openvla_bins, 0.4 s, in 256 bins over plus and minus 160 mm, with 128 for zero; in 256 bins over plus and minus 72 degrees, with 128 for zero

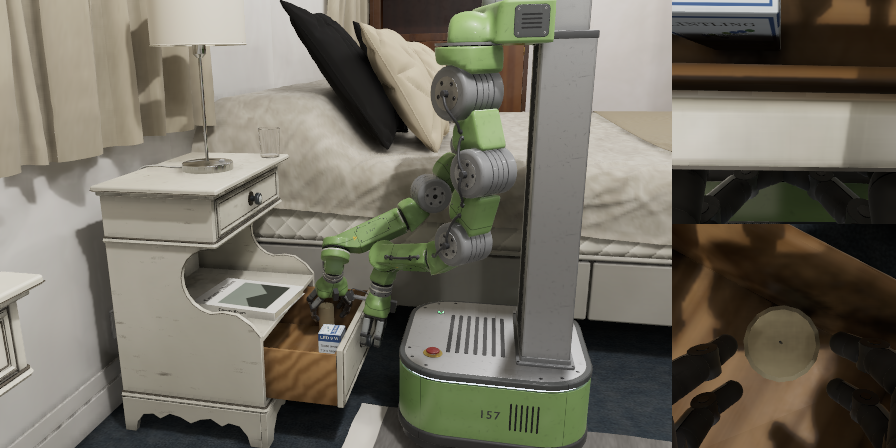R -24 267 1886, -9 77 64, 96 -10 26, 62, tips 18 -39 147, 18 39 147, -18 39 147, -18 -39 147. L 98 324 1706, -14 94 31, 24 -27 93, 8, tips 19 12 145, 18 -13 145, -18 -5 141, -18 5 141. Camera 968, -2 -96 -26

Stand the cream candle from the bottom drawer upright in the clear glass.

127 129 130 128 128 128 61 128 134 127 128 121 127 128 121 127 128 135 127 128 128 128 128 128 128 0 128 128 128 129 128 128 128 128 128 128 128 128
